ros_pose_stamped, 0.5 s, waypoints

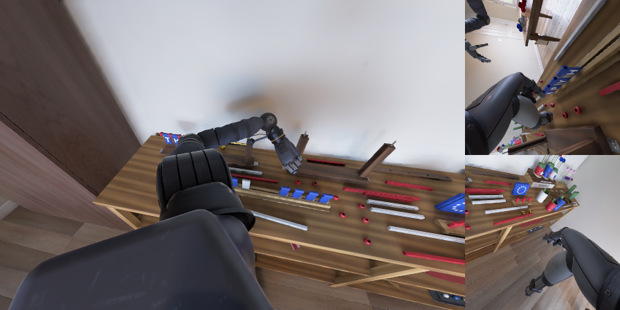R 511 -201 1177, 0 0 -100, 100 0 0, 96, tips 15 -12 123, 21 106 124, 4 106 125, -13 107 122, -28 104 102. L 465 384 980, 61 -18 -77, 28 96 0, 20, tips 15 -23 124, 15 -71 125, 6 -44 74, -10 -40 66, -22 -39 60. Base. Head 70 46. Camera 78 76 1488, 24 65 -72, 94 -34 0
right_pose: {position: {x: 0.5106, y: -0.2008, z: 1.1769}, orientation: {x: 0.707, y: 0.707, z: 0.000, w: 0.000}}
right_gripper: {position: 0.0960}
right_thumb: {thumb_x: 0.0150, thumb_y: -0.0120, thumb_z: 0.1231}
right_index: {index_x: 0.0211, index_y: 0.1056, index_z: 0.1242}
right_middle: {middle_x: 0.0040, middle_y: 0.1063, middle_z: 0.1253}
right_ring: {ring_x: -0.0125, ring_y: 0.1067, ring_z: 0.1216}
right_little: {little_x: -0.0281, little_y: 0.1044, little_z: 0.1022}
left_pose: {position: {x: 0.4648, y: 0.3839, z: 0.9797}, orientation: {x: 0.134, y: 0.930, z: -0.051, w: 0.337}}
left_gripper: {position: 0.0196}
left_thumb: {thumb_x: 0.0153, thumb_y: -0.0228, thumb_z: 0.1245}
left_index: {index_x: 0.0155, index_y: -0.0713, index_z: 0.1251}
left_middle: {middle_x: 0.0061, middle_y: -0.0435, middle_z: 0.0740}
left_ring: {ring_x: -0.0097, ring_y: -0.0402, ring_z: 0.0660}
left_little: {little_x: -0.0215, little_y: -0.0391, little_z: 0.0597}
base: {forward: 0.0000, left: 0.0000, turn_left: 0.000}
head: {pan: 1.222, tilt: 0.801}

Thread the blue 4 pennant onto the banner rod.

right_pose: {position: {x: 0.5105, y: -0.2009, z: 1.1769}, orientation: {x: 0.707, y: 0.707, z: 0.000, w: 0.000}}
left_pose: {position: {x: 0.4646, y: 0.3834, z: 0.9798}, orientation: {x: 0.133, y: 0.930, z: -0.051, w: 0.338}}
left_gripper: {position: 0.0191}
left_thumb: {thumb_x: 0.0157, thumb_y: -0.0222, thumb_z: 0.1245}
left_index: {index_x: 0.0154, index_y: -0.0710, index_z: 0.1250}
left_middle: {middle_x: 0.0060, middle_y: -0.0433, middle_z: 0.0737}
left_ring: {ring_x: -0.0097, ring_y: -0.0402, ring_z: 0.0661}
left_little: {little_x: -0.0213, little_y: -0.0391, little_z: 0.0598}
base: {forward: 0.0000, left: 0.0000, turn_left: -0.054}
head: {pan: 1.220, tilt: 0.800}
